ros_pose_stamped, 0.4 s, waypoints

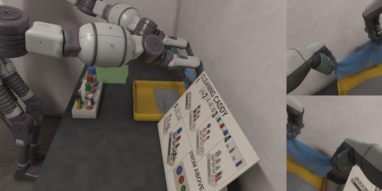R 982 -390 174, 42 0 -91, 91 -1 42, 0, tips 22 52 151, 28 70 154, 6 57 150. L 980 -188 173, 41 0 -91, -91 1 -41, 0, tips 23 -58 151, 29 -77 153, 6 -66 154. Base. Camera 716 -1167 611, 6 84 -54, 100 -4 6
right_pose: {position: {x: 0.9819, y: -0.3897, z: 0.1735}, orientation: {x: 0.695, y: 0.686, z: 0.153, w: 0.148}}
right_gripper: {position: 0.0000}
right_thumb: {thumb_x: 0.0218, thumb_y: 0.0524, thumb_z: 0.1509}
right_index: {index_x: 0.0283, index_y: 0.0704, index_z: 0.1541}
right_middle: {middle_x: 0.0065, middle_y: 0.0565, middle_z: 0.1500}
left_pose: {position: {x: 0.9801, y: -0.1875, z: 0.1726}, orientation: {x: -0.688, y: 0.695, z: -0.148, w: 0.148}}
left_gripper: {position: 0.0000}
left_thumb: {thumb_x: 0.0232, thumb_y: -0.0579, thumb_z: 0.1509}
left_index: {index_x: 0.0292, index_y: -0.0774, index_z: 0.1530}
left_middle: {middle_x: 0.0056, middle_y: -0.0659, middle_z: 0.1538}
base: {forward: 0.0000, left: 0.0000, turn_left: 0.000}

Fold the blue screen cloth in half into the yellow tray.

right_pose: {position: {x: 0.9819, y: -0.3898, z: 0.1733}, orientation: {x: 0.696, y: 0.686, z: 0.153, w: 0.148}}
right_thumb: {thumb_x: 0.0251, thumb_y: 0.0756, thumb_z: 0.1407}
right_index: {index_x: 0.0287, index_y: 0.0507, index_z: 0.1459}
right_middle: {middle_x: 0.0069, middle_y: 0.0558, middle_z: 0.1488}
left_pose: {position: {x: 0.9797, y: -0.1871, z: 0.1723}, orientation: {x: -0.688, y: 0.695, z: -0.148, w: 0.148}}
left_thumb: {thumb_x: 0.0255, thumb_y: -0.0817, thumb_z: 0.1389}
left_index: {index_x: 0.0290, index_y: -0.0643, index_z: 0.1486}
left_middle: {middle_x: 0.0069, middle_y: -0.0571, middle_z: 0.1490}
base: {forward: -0.0001, left: -0.0001, turn_left: 0.000}
